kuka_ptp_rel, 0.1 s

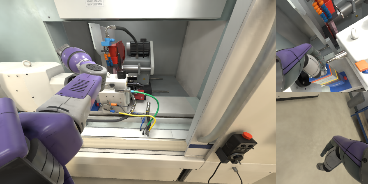R joints -26 11 12 86 -5 -51 33, 60 -372 640, -48 4 -88, 68 -62 -39, 13, tips 14 27 125, 15 67 125, 6 43 74, -10 40 66. L joints 96 36 73 56 -52 -79 -47, 354 740 1183, 0 0 -100, -73 -69 0, 12, tips 15 -33 124, 24 -61 125, 6 -61 125, -11 -43 56. Torso joints 538. Base. Head 37 31. Camera 76 54 1456, 68 52 -52, 60 -80 0

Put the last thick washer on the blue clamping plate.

R: GRIP(12.8)
L: PTP_REL {A1 -0.15, A2 0.00, A3 0.12, A4 0.02, A5 0.08, A6 0.07, A7 -0.03}
L: GRIP(0.1)
